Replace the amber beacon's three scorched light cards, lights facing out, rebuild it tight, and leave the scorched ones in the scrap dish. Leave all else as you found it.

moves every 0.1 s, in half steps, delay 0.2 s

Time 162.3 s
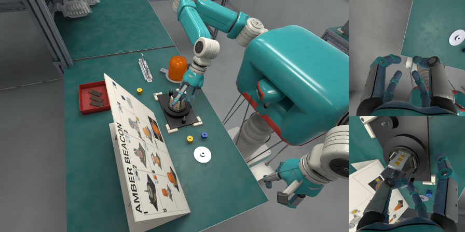C554 R526643376475592470577500436000t500493622i575500621m500506622r415500618e523583462 L582618283500600500402500519036t500525623i525500623m500475623r475500623e641583246

hold
hold
hold
hold
hold
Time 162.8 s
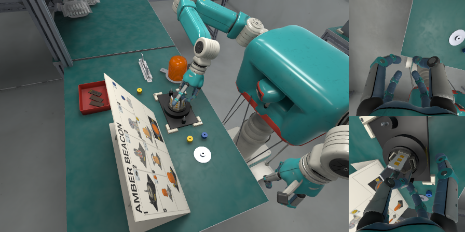C554 R526642376475592470577500436000t500493622i575500621m500506623r415500618e523583462 L582618283500600500402500519036t500525623i525500623m500475623r475500623e641583246

Rt500509495m500488493
Rt500504498m500495497
Rt500499500m500501500
Rt500498500m500502500
Rt500497500m500503500
Rt500497500
Ri501500499m500503500
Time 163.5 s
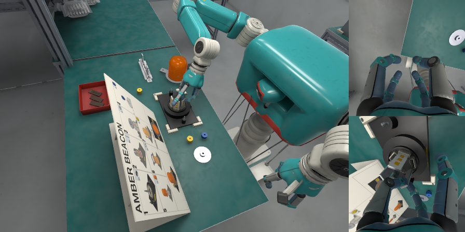C554 R526642376475592470577500436004t500491623i575500621m500508623r415500618e523583462 L582618283500600500402500519036t500525623i525500623m500475623r475500623e641583246

Ri510500495m500503500r494500496
Ri512500494r495500497
R502480500t500499500i515500491r491500493
R502456502i510500493
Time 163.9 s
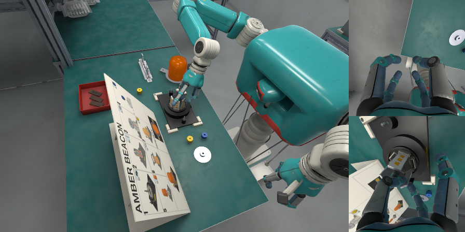C554 R526642376475592470577500436009t500488623i580500619m500511623r413500616e523583462 L582618283500600500402500519036t500525623i525500623m500475623r475500623e641583246

R494436512502494500500i509500493
R483428527502486500500r496500496
R468424551504478500500i504500497
R453428574506470498500r498500498
